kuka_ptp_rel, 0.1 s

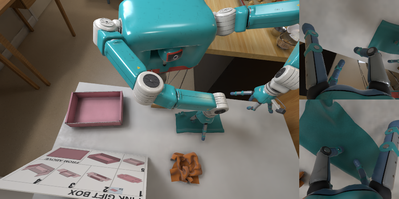R joints 99 0 -88 63 96 -76 1, 417 123 776, 0 0 -100, 17 98 0, 37, tips 0 -25 123, 97 0 108, 0 25 123, -95 0 109. L joints 117 85 -117 118 -73 68 5, 406 353 885, -1 0 -100, 76 -64 -1, 36, tips 0 25 123, 92 0 112, 0 -25 123, -96 0 109. Torso joints 335. Base. Camera 606 -216 1488, -45 13 -88, 20 98 5

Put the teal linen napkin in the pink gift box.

R: PTP_REL {A1 -0.14, A2 -0.08, A3 -0.08, A4 -0.10, A5 -0.10, A6 0.08, A7 -0.03}
R: GRIP(37.7)
